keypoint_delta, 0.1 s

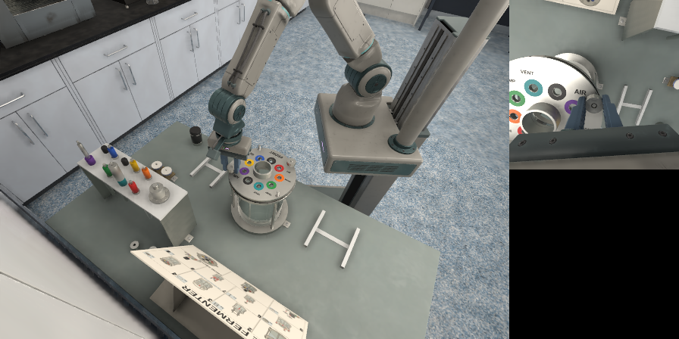R -53 602 503, 0 100 0, -96 0 29, 25. Base. Camera 840, 2 77 64, 100 -3 0

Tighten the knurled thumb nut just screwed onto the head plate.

R500499499484500485516500515 B500500500
